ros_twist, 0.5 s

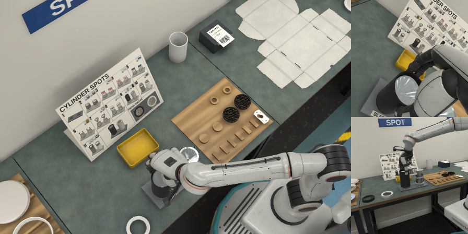R 505 325 142, 0 2 -100, 99 -14 0, 77, tips 21 17 177, 34 115 178, 9 115 178, -14 61 80, -32 60 72. Base. Camera 214 678 1566, 26 -36 -89, -76 -65 4

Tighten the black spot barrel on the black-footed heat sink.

twist: {linear: {x: 0.000, y: -0.001, z: 0.001}, angular: {x: -0.02, y: 0.00, z: -1.73}}
gripper: {position: 0.062}
thumb: {thumb_x: 0.000, thumb_y: 0.000, thumb_z: 0.000}
index: {index_x: 0.000, index_y: 0.000, index_z: 0.000}
middle: {middle_x: 0.000, middle_y: 0.000, middle_z: 0.000}
ring: {ring_x: 0.000, ring_y: 0.000, ring_z: 0.000}
little: {little_x: 0.000, little_y: 0.000, little_z: 0.000}
cmd_vel: {linear: {x: 0.000, y: 0.000}, angular: {z: 0.000}}
